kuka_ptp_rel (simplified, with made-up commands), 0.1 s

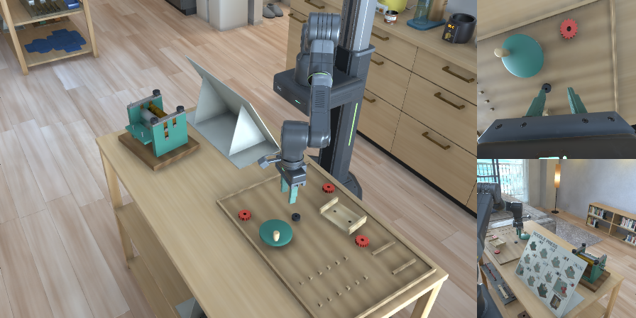R joints -51 69 41 0 70 61, 558 505 98, 0 0 -100, -19 -98 0, 43. Torso joints 491. Base. Camera 1239 1306 1073, -41 -66 -63, -85 53 0

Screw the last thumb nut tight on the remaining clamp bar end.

PTP_REL {A1 -0.53, A2 1.43, A3 -2.40, A4 0.39, A5 1.41, A6 -2.49}
